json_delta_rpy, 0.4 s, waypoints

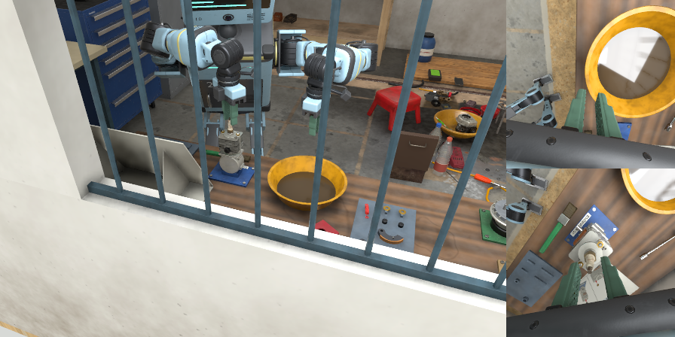R 569 19 220, -1 0 -100, 82 57 -1, 30. L 562 282 170, 1 0 -100, 87 -50 1, 16. Base. Camera 1670 86 846, -80 0 -60, 1 100 -1

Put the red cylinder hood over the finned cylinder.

{"right": {"position": {"x": 0.2, "y": 0.3, "z": 41.4}, "rotation": {"roll": 0.1, "pitch": 0.5, "yaw": 0.0}}, "left": {"position": {"x": 0.2, "y": 0.0, "z": -0.1}}}
